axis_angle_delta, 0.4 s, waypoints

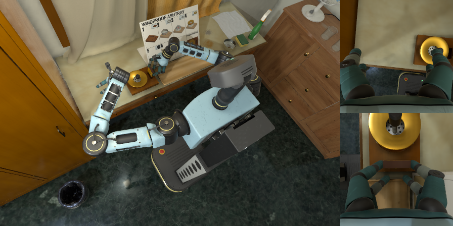R 526 21 846, 6 50 -87, 100 -1 6, 48, tips 19 -31 131, 19 33 131, -19 22 130, -19 -23 130. L 482 304 958, 47 5 -88, 10 -100 0, 112, tips 19 77 125, 19 -77 125, -19 -77 124, -19 77 125. Base. Camera -107 453 1903, 28 -31 -91, -52 -85 13

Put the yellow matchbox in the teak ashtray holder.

right position: 0.0 0.3 -2.0; rotation: 0.95 -0.32 -0.02 2.9; gripper: 3.3; thumb: 0.0 0.4 0.0; index: 0.0 -0.9 -0.1; middle: 0.0 0.3 0.1; ring: 0.0 -0.3 0.1
left position: 0.0 -0.1 0.0; rotation: -0.32 0.92 -0.24 0.2; gripper: 11.1; index: 0.0 0.0 0.0; middle: 0.0 -0.1 -0.1; ring: 0.0 0.1 -0.1
base: 0.0 0.0 0.0
